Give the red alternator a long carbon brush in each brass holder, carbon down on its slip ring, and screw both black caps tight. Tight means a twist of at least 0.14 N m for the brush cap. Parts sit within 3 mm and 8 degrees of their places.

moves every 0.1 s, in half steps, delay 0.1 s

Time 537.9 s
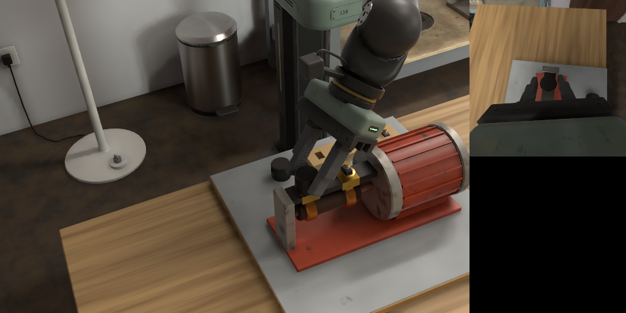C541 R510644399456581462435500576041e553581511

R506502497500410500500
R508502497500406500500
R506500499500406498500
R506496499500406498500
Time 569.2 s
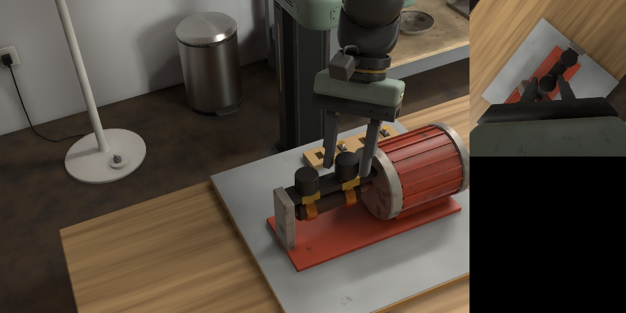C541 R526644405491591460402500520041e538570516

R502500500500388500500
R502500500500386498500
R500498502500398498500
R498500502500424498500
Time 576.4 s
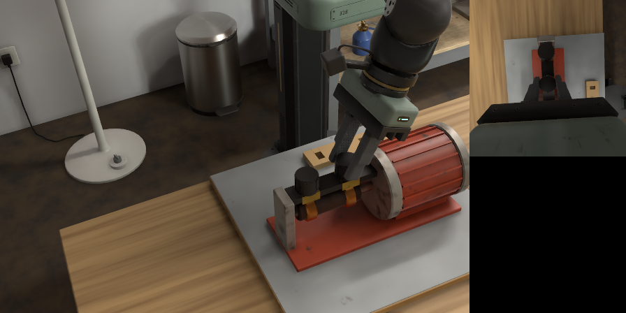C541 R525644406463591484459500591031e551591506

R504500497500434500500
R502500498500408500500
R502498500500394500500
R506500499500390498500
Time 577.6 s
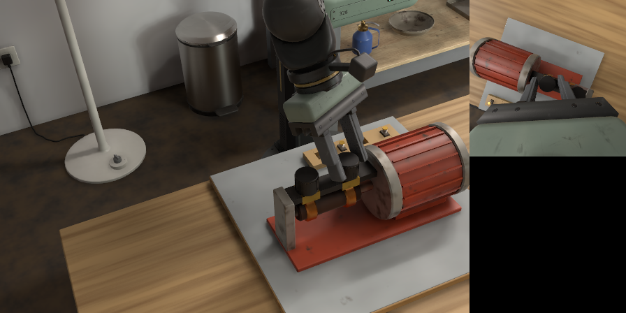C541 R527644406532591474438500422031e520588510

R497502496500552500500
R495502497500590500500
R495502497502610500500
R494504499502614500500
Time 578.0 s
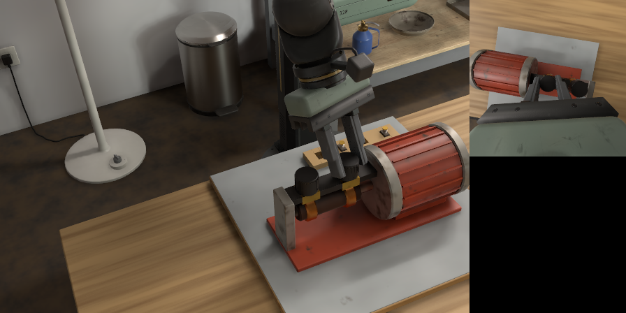C541 R527644405516591462409500459031e527573516

R494504501502612500500
R496504501502610498500
R496504503500612498500
R496502503500614498500
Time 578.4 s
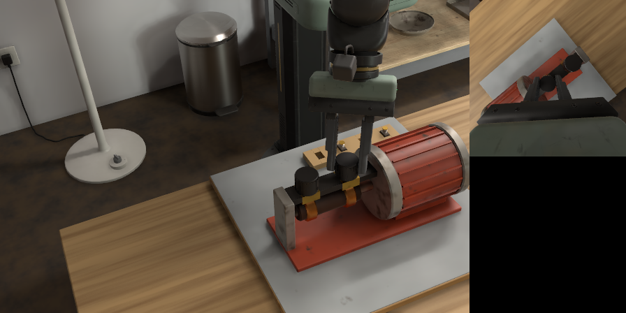C541 R526644405483591463409500542031e548573514

R498502502500602498500
R500502502500576500500
R502502500498540500510
R502502498498498500500
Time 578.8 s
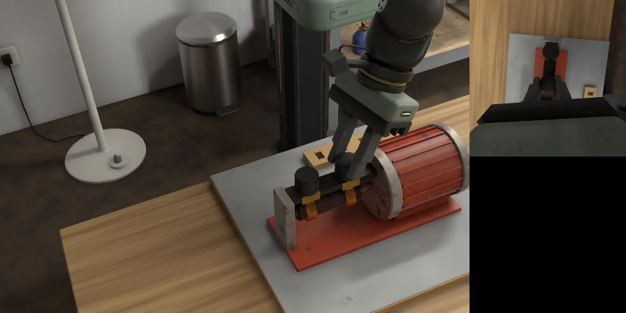C541 R525644406464591482455500589031e552590507

R502502498500460500500
R502500498500424500500
R504498497500400500500
R504500499500392500500
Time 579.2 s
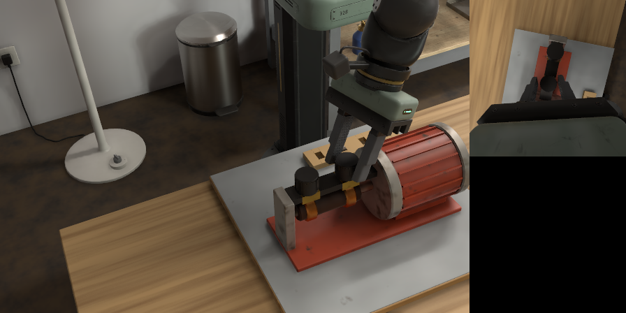C541 R525645405473591469424500565041e549575513

R504500499500390500500
R506498499500390500500
R506498499500388498500
R504500499502386498500
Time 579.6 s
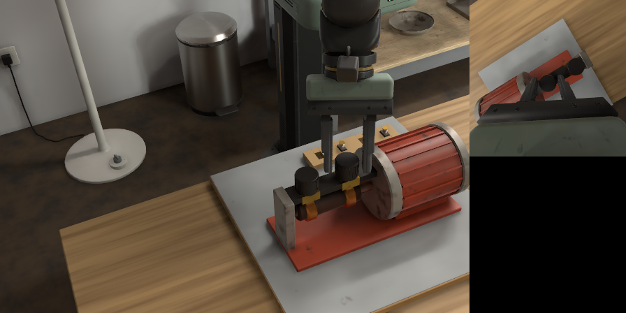C541 R527644405509591460403499476041e529571516

R500500500500390500500
R500502502500414498500
R498502502500444498484
R498502500500486500500
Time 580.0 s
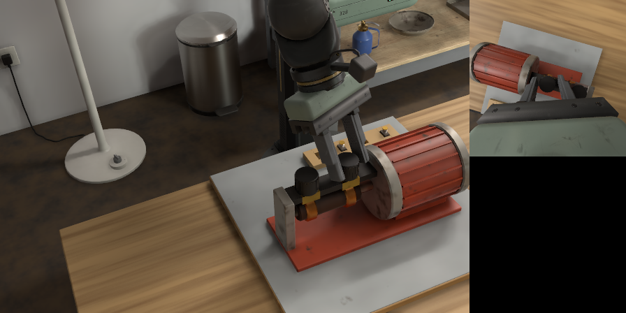C541 R527644405531591473434500425041e520588510

R500500498500526500500
R497502496500568500500
R495502497500600500500
R495502497500612500494
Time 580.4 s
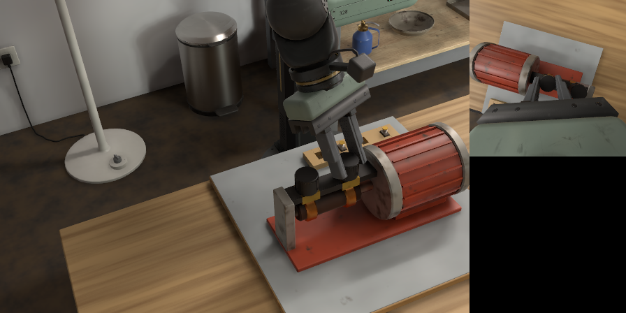C541 R527644405521591465415500448031e525575516

R496502499502614500500
R496502501502612500500
R496502501500612498500
R496502501500614498500
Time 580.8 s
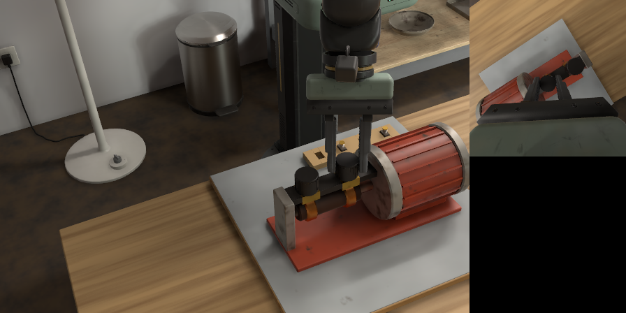C541 R526644405488591461405500530031e545572515

R496502503500614498500
R498502502500592500500
R500502500498562500510
R502502500498522500500
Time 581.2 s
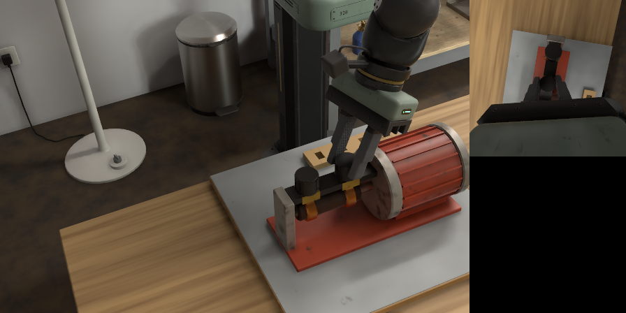C541 R525644406465591480451500587031e552589507

R502502498498484500500
R500498498500446500500
R502498498500412500500
R504500497500396500500
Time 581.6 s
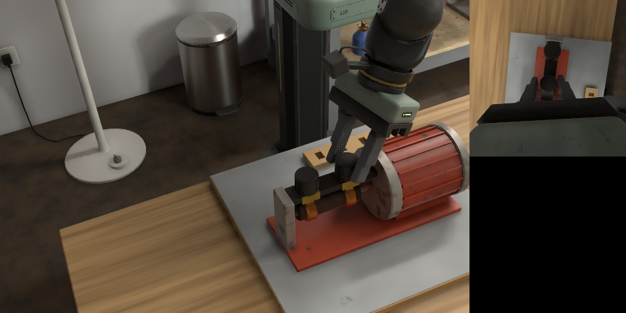C541 R525645405470591473432500573041e551578512

R506500499500392500500
R506500499500390500500e400470520
R504498499500388500500
R502498500500388498500
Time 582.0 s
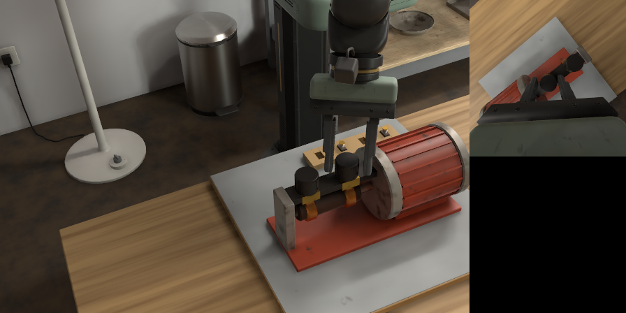C541 R527645405500591459400499499041e532570517

R504500499500386498500
R500500502500398498500
R498500502500424500500
R498502502500460500484
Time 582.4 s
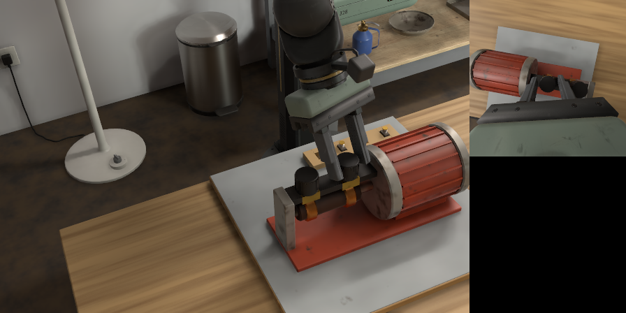C541 R527644405530591473434499425041e519586511

R500502500502502498500
R500502498502542500500
R497502496500584500500
R495502497500608500500
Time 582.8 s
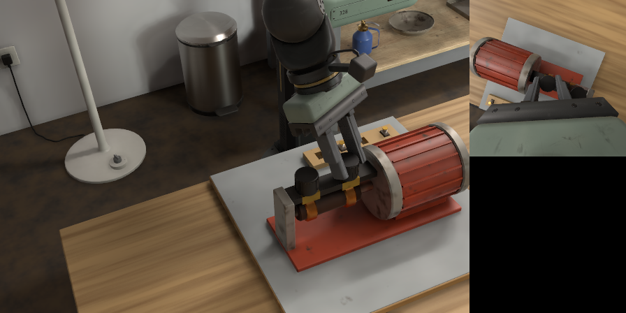C541 R527644405525591468422500438031e522578515

R494502499500614500493
R494502499500612500504
R496502501502612498500
R496502501500612498500
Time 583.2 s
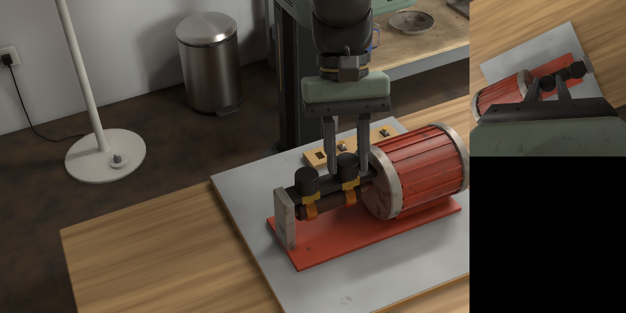C541 R526644405493591460402500518031e541570516

R496502503500614498500
R498502502500608498500
R500502502500582500500
R500500500498552500500
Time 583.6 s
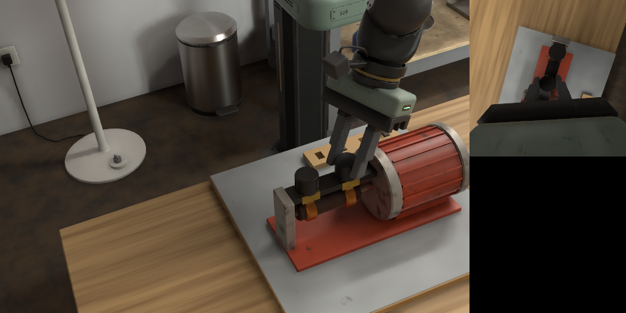C541 R525644406465592480449500586031e551587508

R502502500498526500500
hold
hold
R504502497498486500510
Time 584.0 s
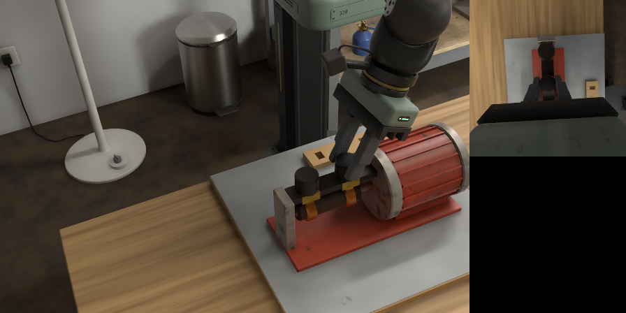C541 R525644406463591484459500591031e551592506

R504502497498466500500
R503502495500436500500
R502498498500408500500
R502498500500394498500
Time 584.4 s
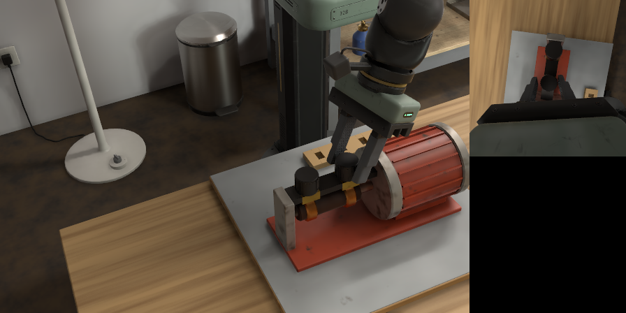C541 R525645405471591472429500571041e550577512

R506498499500390500500
R504498497500390500500
R504500499500390500500
R502500500500388498500
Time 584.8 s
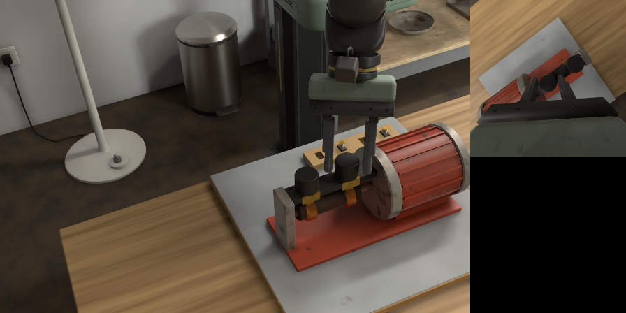C541 R526645405501591460400499495041e531571517

R504498499500384498500
R500500502500402498500
R498502502500432498484
hold
